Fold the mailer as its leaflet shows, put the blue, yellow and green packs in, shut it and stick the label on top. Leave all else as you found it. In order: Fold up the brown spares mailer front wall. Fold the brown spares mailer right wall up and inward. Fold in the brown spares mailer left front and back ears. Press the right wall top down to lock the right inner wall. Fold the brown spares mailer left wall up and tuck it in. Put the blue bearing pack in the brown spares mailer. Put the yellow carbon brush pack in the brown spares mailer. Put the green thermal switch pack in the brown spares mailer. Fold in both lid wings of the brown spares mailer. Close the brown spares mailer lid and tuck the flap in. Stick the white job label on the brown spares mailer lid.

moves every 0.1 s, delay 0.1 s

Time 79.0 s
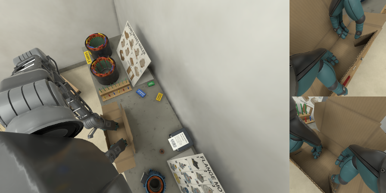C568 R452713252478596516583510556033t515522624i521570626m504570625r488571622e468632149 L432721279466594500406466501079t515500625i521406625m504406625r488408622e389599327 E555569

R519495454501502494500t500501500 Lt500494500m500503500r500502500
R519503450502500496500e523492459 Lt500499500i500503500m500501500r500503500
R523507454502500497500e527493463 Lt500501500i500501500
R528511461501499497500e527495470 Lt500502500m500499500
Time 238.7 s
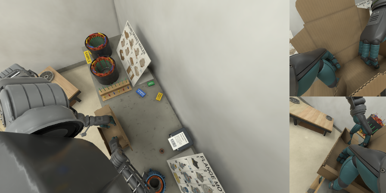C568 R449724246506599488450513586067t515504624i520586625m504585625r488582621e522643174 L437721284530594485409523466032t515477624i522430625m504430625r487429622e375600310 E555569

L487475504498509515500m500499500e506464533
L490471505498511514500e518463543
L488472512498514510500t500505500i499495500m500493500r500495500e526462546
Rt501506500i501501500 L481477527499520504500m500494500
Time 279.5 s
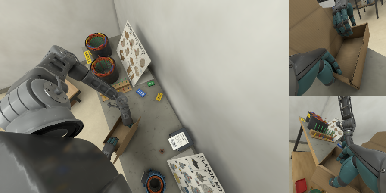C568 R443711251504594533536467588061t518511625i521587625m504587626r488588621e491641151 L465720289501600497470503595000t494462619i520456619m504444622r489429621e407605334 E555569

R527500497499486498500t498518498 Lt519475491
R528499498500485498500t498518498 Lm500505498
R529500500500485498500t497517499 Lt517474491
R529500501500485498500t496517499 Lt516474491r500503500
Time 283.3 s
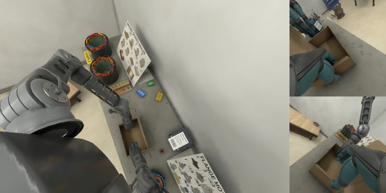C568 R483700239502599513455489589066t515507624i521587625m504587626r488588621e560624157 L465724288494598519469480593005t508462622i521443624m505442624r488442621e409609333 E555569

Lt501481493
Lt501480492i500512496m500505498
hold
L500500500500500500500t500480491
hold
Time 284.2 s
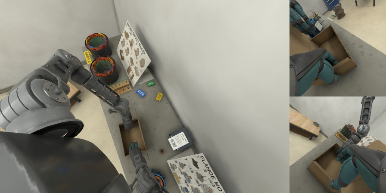C568 R483700239502599513455489589066t515507624i521587625m504587626r488588621e560624157 L465724288494598518468481593004t506463622i522444624m505442624r488442621e409609333 E555569

R515483489494491488500t501510499i500494500m500497499 Lt500501500i500499500m500499500r500499500
R514484486493491488500t500504500i500495500m500495500r500496500 L500498500t500503500i501497500m500497500r500497500
R514484486493491487500t500504500i500495500m500495500r500495500 L498488502501501501500t500504500i501495500m500495500r500496500
R515484487493492487500t500504500i500495500m500495500 L497476505t504514501i500485501m500487501r500488500
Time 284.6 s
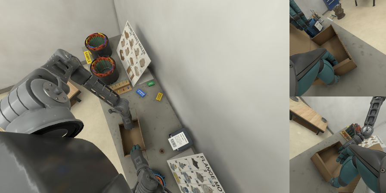C568 R489695234515599506445504583053t515514624i521581625m504583625r488581621e566618162 L465724288494598518469481593008t506465623i522443624m505441624r488440621e409609333 E555569

R514484487493492488500t500504500i500496500m500495500r500496500e512486517 L497462506t507513501i499487501m500489501r500490500
R513485488493492489500t500504500m500498500e511487516 L497455505500499500500t507506501i499494501m500495501r500494500
R508491493495495493500t501516498i500491499m500495499 L495466508496495497500t505512501i499488500m500488500r500488500
R503497497498498497500t500504500i500497500m500498500 L490482513491490493500t503513501i500487500m500486500r500487500
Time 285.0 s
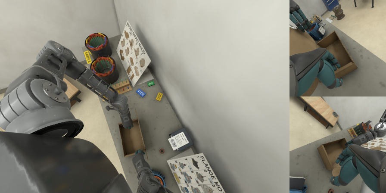C568 R495688228531595499438521575044t515518624i521576625m504577625r488576621e572612168 L464710290494598519469480593033t512477624i521429625m505429625r488430621e404599337 E555569

Rt500497500i500501500m500499500 L488492517490486491500r500488500
Rt499492501 L489494517491484491500i500495500
L491496516493484493500
L491497515495484495500
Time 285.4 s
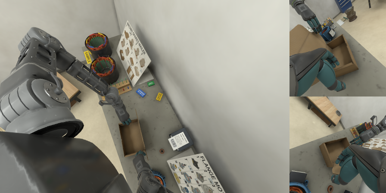C568 R496687227534594498437524574040t515520624i521574625m504575625r488576621e572612168 L461704295502600507452495588059t515490625i521417625m504416625r488416621e398587339 E555569

L492497514497483496500
L493497515498480499500
L494498516499478502500
L497498512499481503500
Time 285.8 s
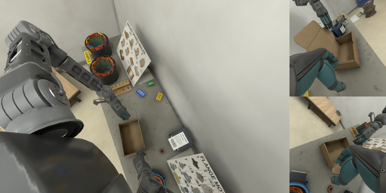C568 R496687227534594498437524574042t515518624i521575625m504575625r488576621e572612169 L457702301507600503432503573060t515490625i521416625m505416625r488415621e394581338 E555569

L498499507500487503500
L500500505500491503500
L501500505500492503500
L501500504500492503500
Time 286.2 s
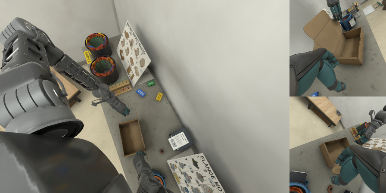C568 R496687227534594498437524574042t515518624i521575625m504575625r488576621e572612169 L456702305502600503418500557060t515490625i521416625m505416625r488415621e393579338 E555569

L500500503500492503500
L501500504500492503500
L501500506500490505500e508496506
L501501507500488506500e508496506
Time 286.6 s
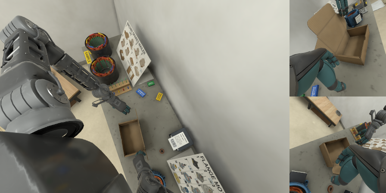C568 R496687227534594498437524574042t515518624i521575625m504575625r488576621e572612168 L456702307498600503412497547060t515490625i521416625m505416625r488415621e394578339 E555569

L501501508500486507500
L500501508500487507500
L501501509500485508500
L505501515500477509500
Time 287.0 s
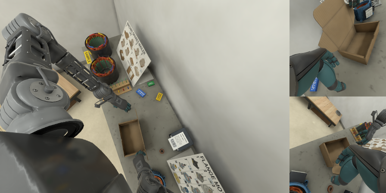C568 R496687227534594498437524574042t515518624i521575625m504575625r488576621e572612168 L456702310489599502405489530060t515490625i521416625m505415625r488415621e397577341 E555569

L510502522499471510500
L517502531498468508500
L525501538499470504500
L533501544500473499500
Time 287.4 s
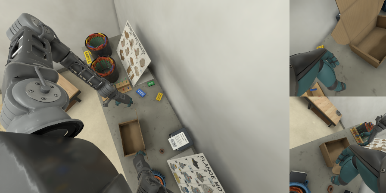C568 R496687227534594498437524574042t515518624i521575625m504575625r488576621e572612169 L460703318477597494403477494060t515490625i521416625m505415625r488415621e399578342 E555569

L538501546502477495500
L541501547504478493500e516511505
L540504543504478491500
L537511536504476490500
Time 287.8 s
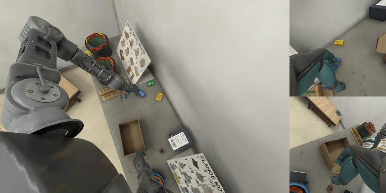C568 R496687227534594498437524574042t515518624i521575625m504575625r488576621e572612169 L475704336485598488410481460060t515490625i521416625m505415625r488415621e405582344 E555569

L530519525504476490500
L522523512505478490500
L514520504504482492500
L505512500
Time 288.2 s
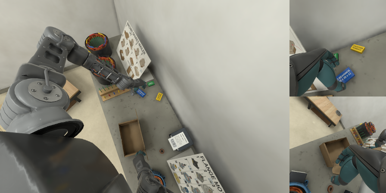C568 R496687227534594498437524574042t515518624i521575625m504575625r488576621e572612169 L489710348502600492426496432060t515490625i521416625m505415625r488415621e411593343 E555569

L501504500501497499500
hold
hold
hold
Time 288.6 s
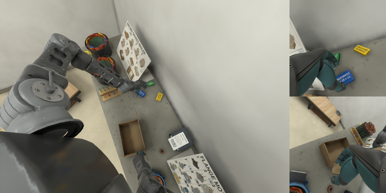C568 R496687227534594498437524574042t515518624i521575625m504575625r488576621e572612168 L490713348506600494433500426060t515490625i521416625m505415625r488415621e412597341 E555569

L499507500500500500500
L499515501500499499500
L499522500499499499500
L499524501e510515495
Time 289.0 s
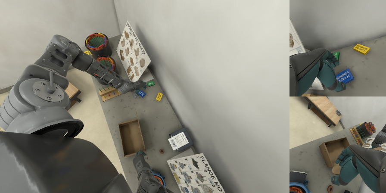C568 R496687227534594498437524574042t515518624i521575625m504575625r488576621e572612168 L490716348507600494433500426060t515490625i521416625m505415625r488415621e413599340 E555569

L499521501e510513496
L500516500
L499509499500499500500
L500504500
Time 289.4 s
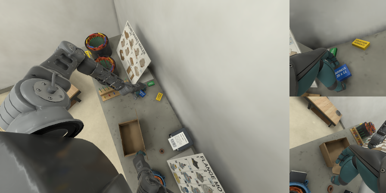C568 R496687227534594498437524574042t515518624i521575625m504575625r488576621e572612169 L490724348507599493433500426060t515490625i521416625m505415625r488415621e416604339 E555569

L500500501
Lt500493500i500506500m499505501r500506500
Lt500487500i500512500m499512501r500512500
Li500512500r500512500
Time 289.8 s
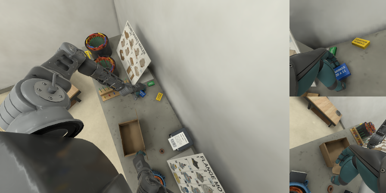C568 R496687227534594498437524574042t515518624i521575625m504575625r488576621e572612169 L490725348507599493434500425053t515487625i521419626m504418625r488419622e417605338 E555569

Lt500494500i500507500m500508500r500507500
Lt500497499i500502499m500500499r500504500
Lt500493498i500503499m500500499r500501500
hold
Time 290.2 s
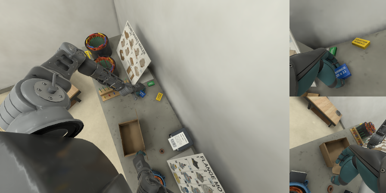C568 R496687227534594498437524574042t515518624i521575625m504575625r488576621e572612168 L490725348507599493434500425038t515480625i521427625m504426625r488428622e417605338 E555569

Lt500491499i500505500m500502500r500501500
Lt500492499
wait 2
L500488500
L499474500500501500500
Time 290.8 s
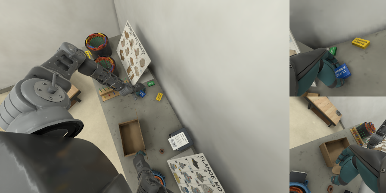C568 R496687227534594498437524574042t515518624i521575625m504575625r488576621e572612168 L490725348507599493434500425036t515479624i521428626m504427625r488427622e417605338 E555569

L496460502500507500500
L491455500500514500500
L485462495500520501500
L479475487499525502500
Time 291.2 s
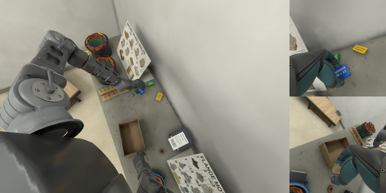C568 R496687227534594498437524574042t515518624i521575625m504575625r488576621e572612168 L487709348506600493425500434036t515479624i521427626m504427625r488427622e410594342 E555569

L473486473497526504500
L467493460496524506500
L465498452495522507500
L466500449495521507500
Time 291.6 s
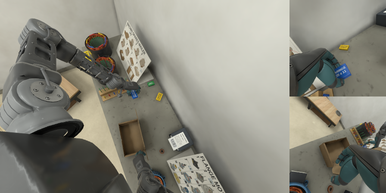C568 R496687227534594498437524574042t515518624i521575625m504575625r488576621e572612168 L475704335496599488407492464036t515479624i521427626m504427625r488427622e402583342 E555569

L471499446496518506500
L477500442497515505500
L489500439499508502500e503509499
L502500438500502498500e508519499
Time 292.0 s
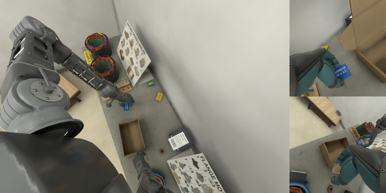C568 R496687227534594498437524574042t515518624i521575625m504575625r488576621e572612168 L463704313485598486402483488036t515479624i521427626m504427625r488427622e399580342 E555569

R500500500 L512499437501498496500
L514499437501497495500
L515499437501496495500
L515499438501496495500
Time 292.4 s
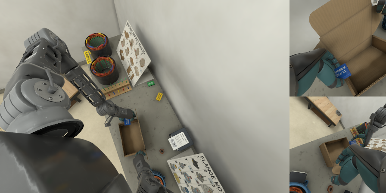C568 R496687227534594498437524574042t515518624i521575625m504575625r488576621e572612169 L468703287491599487402489485036t515479624i521427626m504427625r488427622e403590340 E555569

L516499438501496495500e519546482
L515501439502496495500e520548477
L514510443502496495500e521550471
L512522450501497496500e519547467
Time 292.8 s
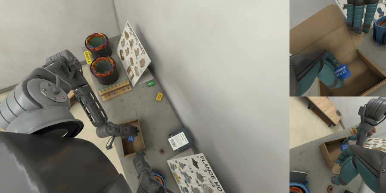C568 R496687227534594498437525574042t515518624i521575625m504575625r488576621e572612169 L474704262499599489402497480036t515479624i521427626m504427625r488427622e410609333 E555569

L509535470e517535472
L506543489e513523479
L502538501e509514486
L500527501500500500500e506509490
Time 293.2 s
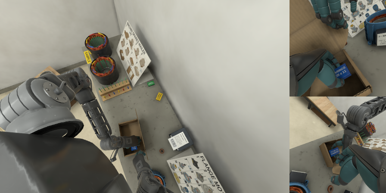C568 R496687227534594498437525574042t515518624i521575625m504575625r488576621e572612169 L477719251502599490403499478036t515479624i521427626m504427625r488427622e417624322 E555569

L500514500t499493499i499505499m500503499r500502499
hold
hold
hold
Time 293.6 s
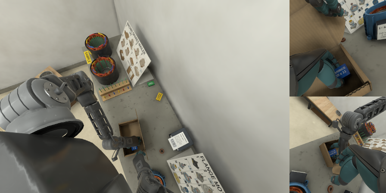C568 R496687227534594498437524574042t515518624i521575625m504575625r488576621e572612169 L477724251502599490403499478036t515479624i521428626m504427625r488428621e418627319 E555569

hold
hold
L500499501
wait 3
Lt500494499i500503499m500501499r500501500
Lt500498500i500501500m500501500r500501500
